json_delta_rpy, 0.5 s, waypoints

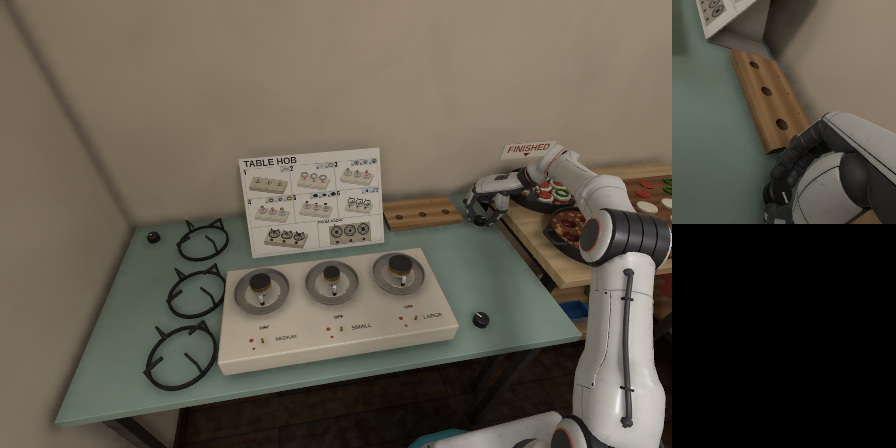R 758 -240 22, 0 -1 -100, 76 65 -1, 30, tips 22 39 177, 34 90 178, 9 90 178, -14 58 85, -30 57 76. Base. Camera 25 422 762, 73 -15 -67, -21 -98 0

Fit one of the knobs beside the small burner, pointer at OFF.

{"arm": {"position": {"x": -12.9, "y": 11.4, "z": 51.8}, "rotation": {"roll": 0.0, "pitch": 0.4, "yaw": 0.0}, "grip": 0.11, "thumb": {"thumb_x": 1.0, "thumb_y": 11.0, "thumb_z": -3.0}, "index": {"index_x": -1.0, "index_y": -5.8, "index_z": -1.7}, "middle": {"middle_x": 0.0, "middle_y": -4.0, "middle_z": -2.0}, "ring": {"ring_x": -0.9, "ring_y": 2.0, "ring_z": -5.1}, "little": {"little_x": -0.5, "little_y": 1.9, "little_z": -3.5}}, "base": {"forward": -0.1, "left": 0.1, "turn_left": 0.0}}
